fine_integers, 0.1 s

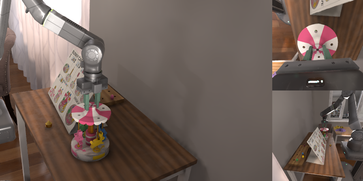R 425 -330 1016, 0 0 -100, 100 6 0, 34. Base. Camera 10 -1172 1570, 53 72 -45, 83 -55 10
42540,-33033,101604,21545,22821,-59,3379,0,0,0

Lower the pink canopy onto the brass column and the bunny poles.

42560,-33031,101384,21574,22798,-70,2388,-7,-12,0
